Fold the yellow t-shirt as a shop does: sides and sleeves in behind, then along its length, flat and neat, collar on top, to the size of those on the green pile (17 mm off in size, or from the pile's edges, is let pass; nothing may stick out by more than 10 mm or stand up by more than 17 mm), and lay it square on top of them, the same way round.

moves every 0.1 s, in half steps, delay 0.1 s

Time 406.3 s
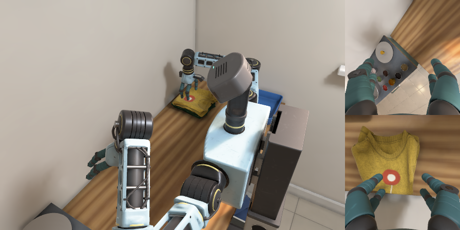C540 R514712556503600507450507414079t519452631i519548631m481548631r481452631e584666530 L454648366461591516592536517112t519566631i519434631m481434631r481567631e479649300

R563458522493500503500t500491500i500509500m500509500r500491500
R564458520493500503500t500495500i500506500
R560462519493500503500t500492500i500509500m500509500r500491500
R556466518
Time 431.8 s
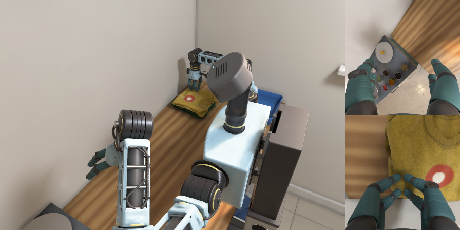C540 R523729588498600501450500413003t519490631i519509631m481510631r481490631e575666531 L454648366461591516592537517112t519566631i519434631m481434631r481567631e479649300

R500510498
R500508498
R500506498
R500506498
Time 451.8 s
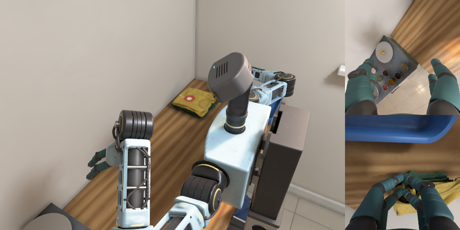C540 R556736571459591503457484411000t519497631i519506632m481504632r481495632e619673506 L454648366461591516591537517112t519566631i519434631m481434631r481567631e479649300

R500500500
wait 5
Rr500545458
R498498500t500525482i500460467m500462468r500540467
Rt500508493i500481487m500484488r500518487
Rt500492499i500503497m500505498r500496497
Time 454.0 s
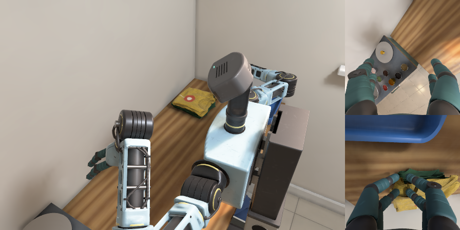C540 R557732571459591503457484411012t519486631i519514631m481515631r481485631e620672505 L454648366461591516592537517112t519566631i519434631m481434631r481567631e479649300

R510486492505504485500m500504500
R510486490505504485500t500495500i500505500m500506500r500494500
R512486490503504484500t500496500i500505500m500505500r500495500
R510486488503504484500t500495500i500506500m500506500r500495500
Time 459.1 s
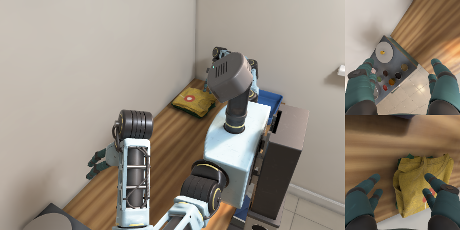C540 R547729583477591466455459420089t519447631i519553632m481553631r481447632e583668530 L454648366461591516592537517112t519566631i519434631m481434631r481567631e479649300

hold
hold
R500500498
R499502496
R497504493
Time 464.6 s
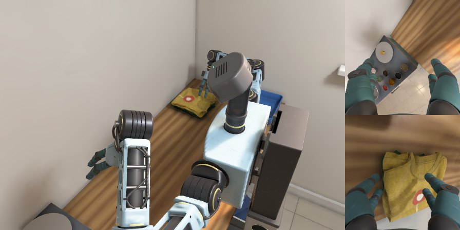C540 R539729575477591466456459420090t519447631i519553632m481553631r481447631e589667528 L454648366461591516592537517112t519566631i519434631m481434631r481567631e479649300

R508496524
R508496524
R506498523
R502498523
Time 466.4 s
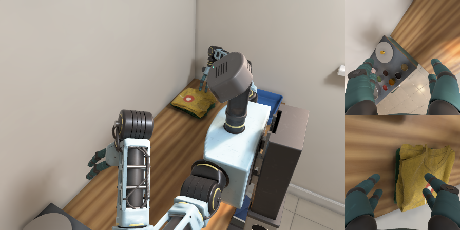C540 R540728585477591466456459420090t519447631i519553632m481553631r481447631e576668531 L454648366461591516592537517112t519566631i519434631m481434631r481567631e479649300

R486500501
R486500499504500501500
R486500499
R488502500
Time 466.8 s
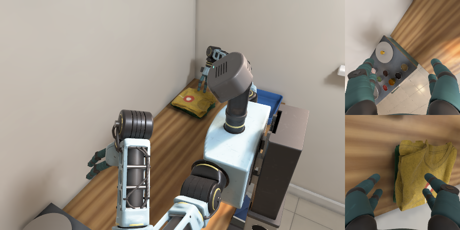C540 R538728586477592467456460420090t519447631i519553632m481553631r481447631e574669531 L454648366461591516592537517112t519566631i519434631m481434631r481567631e479649300

R488502500502500498500
R488502500504500499500
R486502499
R486500499
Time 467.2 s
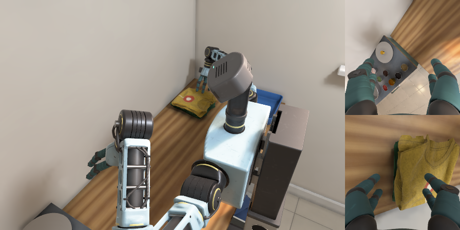C540 R535729586478592469455462419090t519447631i519553632m481553631r481447631e574669532 L454648366461591516592537517112t519566631i519434631m481434631r481567631e479649300

R488500498502500500500
R488500498504500501500e497492504
R486502497
R486502499504500501500
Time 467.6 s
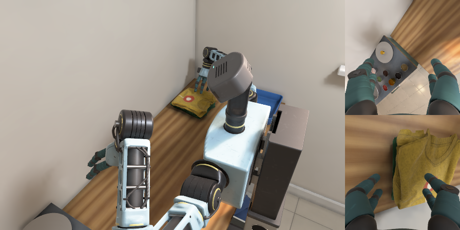C540 R533730586478593470455463418090t519447631i519553632m481553631r481447631e573669532 L454648366461591516592537517112t519566631i519434631m481434631r481567631e479649300

R486502497
R486502497504500501500
R486502497
R488500498504500501500
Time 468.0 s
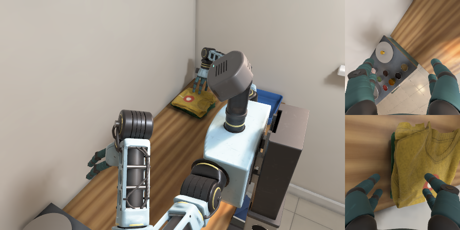C540 R530730586477593472456464418090t519447631i519553632m481553631r481447631e572668532 L454648366461591516592537517112t519566631i519434631m481434631r481567631e479649300

R486500497
R486500497
R486502497
R486502497
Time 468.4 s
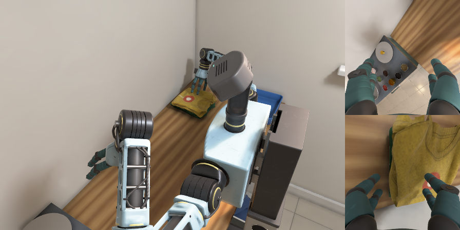C540 R528731586477594473456466417090t519447631i519553632m481553631r481447631e572668532 L454648366461591516592537517112t519566631i519434631m481434631r481567631e479649300

R487502496
R487500496
R489500494
R491498492
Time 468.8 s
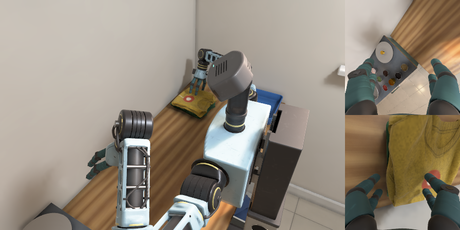C540 R526731586477594473456466417090t519447631i519553632m481553631r481447631e570668532 L454648366461591516592537517112t519566631i519434631m481434631r481567631e479649300

R492498490
R492496488
R494494489
R494492489
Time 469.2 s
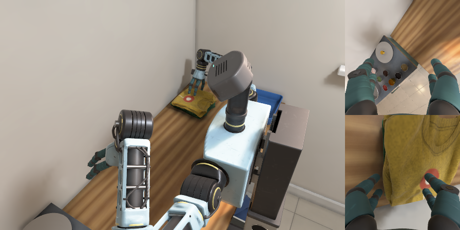C540 R524731585477594473456466417090t519447631i519553632m481553631r481447631e571668532 L454648366461591516592537517112t519566631i519434631m481434631r481567631e479649300

R494492491
R496494491
R496494491
R496496491
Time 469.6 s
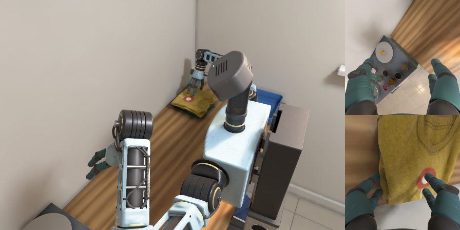C540 R523730583477594473456466417090t519447631i519553632m481553631r481447631e572668532 L454648366461591516592537517112t519566631i519434631m481434631r481567631e479649300

R496496489
R496496491
R497496491
R497496491
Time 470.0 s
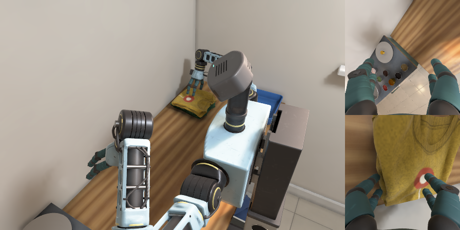C540 R522730582477594473456466417090t519447631i519553632m481553631r481447631e573667532 L454648366461591516592537517112t519566631i519434631m481434631r481567631e479649300

R497496491
R496496491
R496496491
R496498491
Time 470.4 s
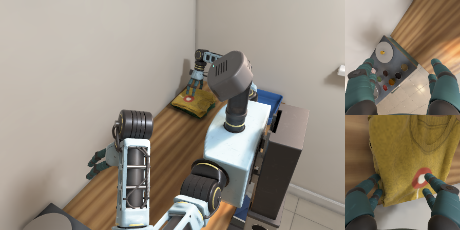C540 R521730581477594473456466417090t519447631i519553632m481553631r481447631e574667532 L454648366461591516592537517112t519566631i519434631m481434631r481567631e479649300

R497498491
R497498491
hold
R499498496
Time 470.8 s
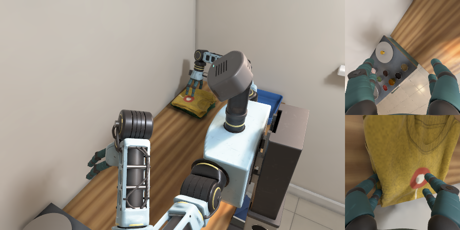C540 R520730580477594473456466417090t519447631i519553632m481553631r481447631e575667531 L454648366461591516592537517112t519566631i519434631m481434631r481567631e479649300

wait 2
R500498498
R502498500
R504498503
R507498507500502500500
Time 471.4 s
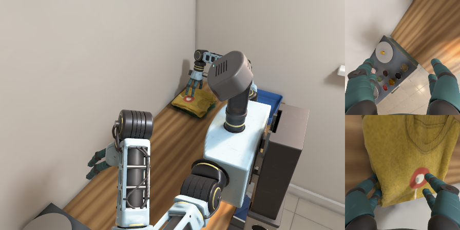C540 R520729580477594473456466417090t519447631i519553632m481553631r481447631e575667531 L454648366461591516592537517112t519566631i519434631m481434631r481567631e479649300

R508496512
R512494514
R515494517
R519494520
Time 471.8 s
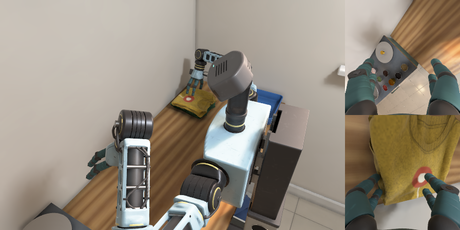C540 R521729582477594473455465418090t519447631i519553632m481553631r481447631e573667532 L454648366461591516592537517112t519566631i519434631m481434631r481567631e479649300

R521492520
R521490518
R520488514
R519484509
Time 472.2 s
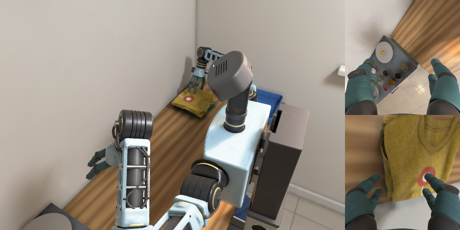C540 R525728586477594473455465418090t519447631i519553632m481553631r481447631e571667532 L454648366461591516592537517112t519566631i519434631m481434631r481567631e479649300

R519480506
R518478503
R516478501
R514480499
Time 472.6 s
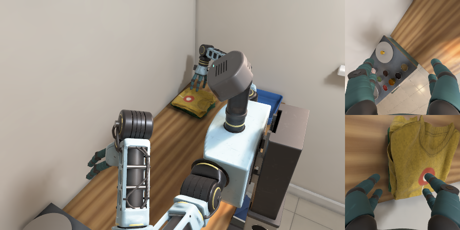C540 R528725587477594473455465418090t519447631i519553632m481553631r481447631e571667532 L454648366461591516592537517112t519566631i519434631m481434631r481567631e479649300

R513482496
R509486496
R505490495
hold
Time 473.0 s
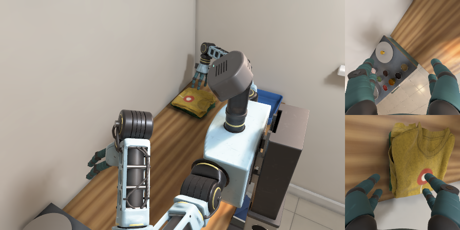C540 R529722587477594473455466418090t519447631i519553632m481553631r481447631e573666532 L454648366461591516592537517112t519566631i519434631m481434631r481567631e479649300

hold
hold
R501494494502500498500
R502488488505500497500t500499500i500502500m500502500r500499500
R504482480507500495500
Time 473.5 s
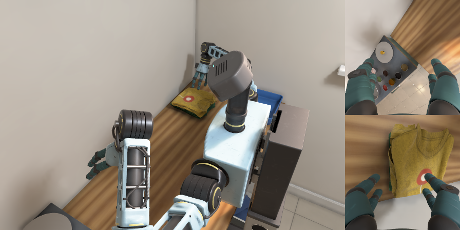C540 R530722586478594474455466417090t519447631i519553632m481553631r481447631e574666532 L454648366461591516592537517112t519566631i519434631m481434631r481567631e479649300

R503478474507500495500t500497500i500503500m500503500r500497500
R503476470507500493500t500498500
R504472468509500494500t500497500i500503500m500503500r500497500
R504470464510500492500
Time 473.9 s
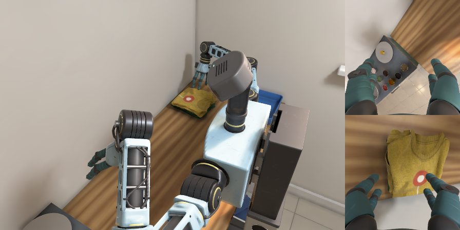C540 R530718582481596478454472416095t519444631i519555632m481555632r481444631e581665530 L454648366461591516592537517112t519566631i519434631m481434631r481567631e479649300

R503466462510500492500t500497500i500503500m500503500r500497500
R504464458510500490500
R504464458510500490500t500497500i500503500m500503500r500497500
R504464458512500490500
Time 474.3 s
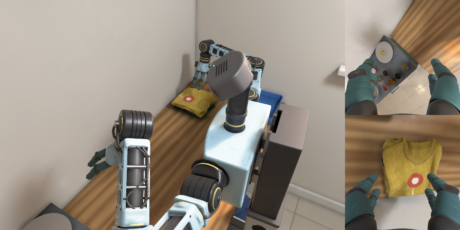C540 R531713576486598485452480415101t519441631i519558632m481558631r481441631e588664528 L454648366461591516592537517112t519566631i519434631m481434631r481567631e479649300

R506464458512500490500t500498500i500503500m500503500r500497500
R506464458512500490500r500498500
R506464458510500490500t500498500i500503500m500503500r500497500
R503468460510500490500t500498500
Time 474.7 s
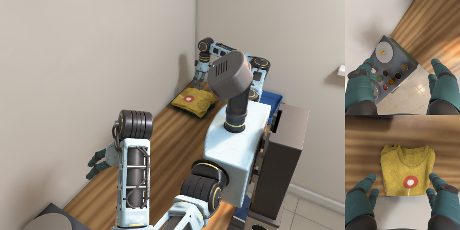C540 R531707570492599492451490414107t519439631i519562631m481562631r481438631e593664526 L454648366461591516592537517112t519566631i519434631m481434631r481567631e479649300

R504470464508500491500t500497500i500503500m500503500r500497500
R504472468508500491500
R503474470507500493500t500497500i500502500m500503500r500498500
R503480474507500495500
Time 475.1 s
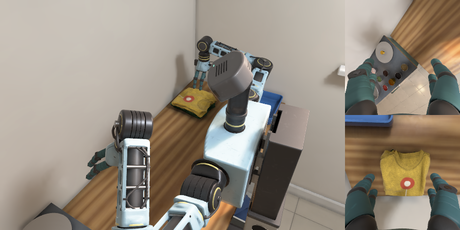C540 R532702564498600498451497413112t519435631i519565631m481565631r481435631e596664525 L454648366461591516592537517112t519566631i519434631m481434631r481567631e479649300

R502484480505500497500m500501500r500499500
R503490486
R501494494500500498500
hold
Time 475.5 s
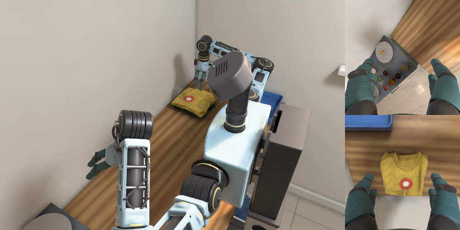C540 R532700561500600501450500413112t519434631i519566631m481566631r481434631e597664525 L454648366461591516592537517112t519566631i519434631m481434631r481567631e479649300

R502498498
hold
hold
hold
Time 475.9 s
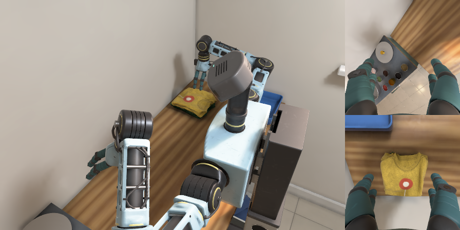C540 R532700561500600500450501413112t519434631i519566631m481566631r481434631e597664525 L454648366461591516592536517112t519566631i519434631m481434631r481567631e479649300

R497500491502500500500
R495502485502500498500t500502501i500499501m500498501r500502501
R490504476504500499500t500501500i500499500m500499500r500501500
R489506472507500497500t500501500
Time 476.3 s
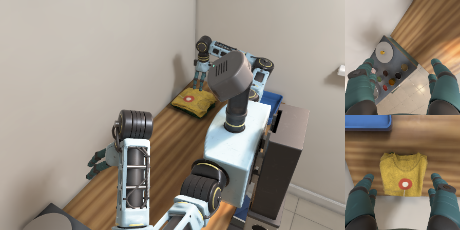C540 R532700560501600501450502413112t519434631i519565632m481565632r481434631e597664525 L454648366461591516592537517112t519566631i519434631m481434631r481567631e479649300

R486510467509500497500t500505501i500493502m500493502r500508502
R484512463509500496500t500501500i500500499m500499500r500501500
R483516458509500496500t500506502i500491503m500491503r500510503
R482518456509500496500t500500499i500501499m500501499r500499499
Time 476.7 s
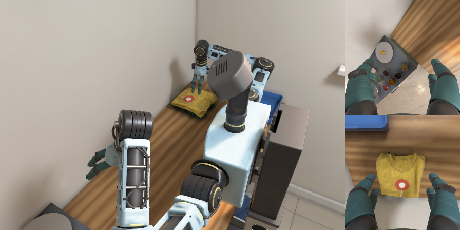C540 R529702554503600506450507413109t519437632i519562632m481562632r481438632e597664524 L454648366461591516592537517112t519566631i519434631m481434631r481567631e479649300

R482522456509500497500t500504501i500494502m500494502r500507502
R480524456511500496500t500499499i500502498m500503498r500497498
R482526456511500496500t500505501i500493501m500493501r500507501
R482526456513500494500t500499499i500502498m500502498r500497498
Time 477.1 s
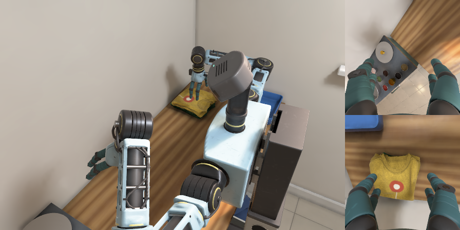C540 R525706547506599513450514414103t519440632i519559633m481559633r481441633e596664525 L454648366461591516592537517112t519566631i519434631m481434631r481567631e479649300

R483530458513500494500t500505501i500494501m500494501r500507501
R483532460516500493500t500497499i500504498m500505498r500496498
R484534463516502493500t500498499i500503499m500503499r500497499
R486536465515502495500t500498499i500503499r500497499
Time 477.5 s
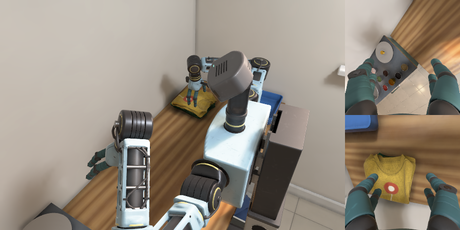C540 R522711541510597521451523416100t519441632i519557632m481558632r481443632e594664526 L454648366461591516592537517112t519566631i519434631m481434631r481567631e479649300

R488536467513500494500t500504501i500495501m500495501r500505501
R489536470511500494500t500501500i500499500m500499500r500500499
R491532474511500496500t500506501i500491502m500492502r500509502
R492530476509500496500t500500499i500501499m500501499r500498499
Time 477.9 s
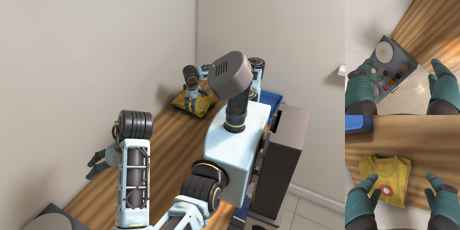C540 R520717536514595529452532418098t519442632i519557632m481557632r481444632e589665528 L454648366461591516592537517112t519566631i519434631m481434631r481567631e479649300

R495526481509500497500t500505501i500493501m500493501r500508501
R497520485507500497500t500498499i500504498m500503498r500496499
R497512491
Rt500497499
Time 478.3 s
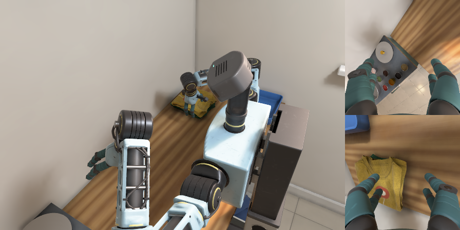C540 R519722533516593534452537420094t519444632i519554632m481555632r481446632e585666529 L454648366461591516592537517112t519566631i519434631m481434631r481567631e479649300

hold
Ri500501500
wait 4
R502500500
hold
hold
R504504499502500498500
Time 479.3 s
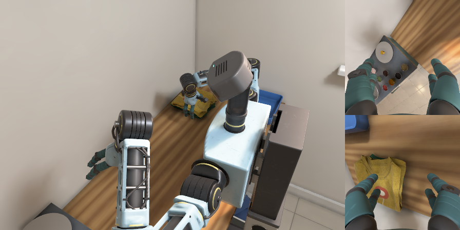C540 R519722533516593534452537420100t519442631i519558631m481558631r481442631e585666529 L454648366461591516592536517112t519566631i519434631m481434631r481567631e479649300

R504508499505502497500m500499500
R506514499507504493500t500506501i500491502m500490502r500509502
R506516499510506492500t500504500i500496500m500496500r500504500
R508520499512506492500t500511502i500484502m500484502r500516502
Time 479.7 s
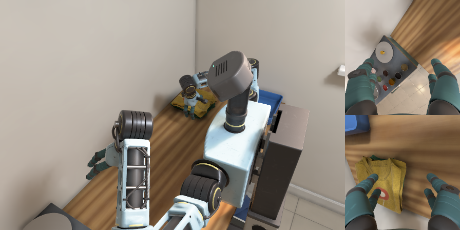C540 R519724533519591536452541422094t519445632i519555632m481554632r481445632e584666530 L454648366461591516592537517112t519566631i519434631m481434631r481567631e479649300

R508522501514506490500t500502500i500499499m500499499r500500499
R509524504516508491500t500504500i500495500m500494500r500504500
R509524506516508489500t500513499i500482499m500481499r500517499e472504507
R509522508514508490500t500502500i500495500m500494500r500504500e475502506
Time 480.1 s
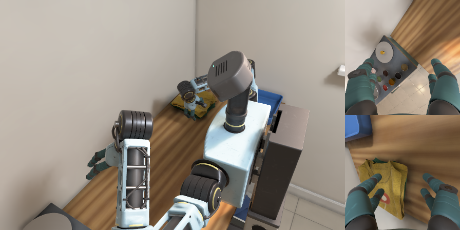C540 R521728533525587542452549428081t519451632i519548632m481548632r481451632e580668531 L454648366461591516592537517112t519566631i519434631m481434631r481567631e479649300

R510520510512506492500t500514499i500478498m500478498r500521498
R510520512t500495499i500508499m500510499r500492498
R512518514503502496500t500498499i500507499m500508499r500494499
R512514514r500490499
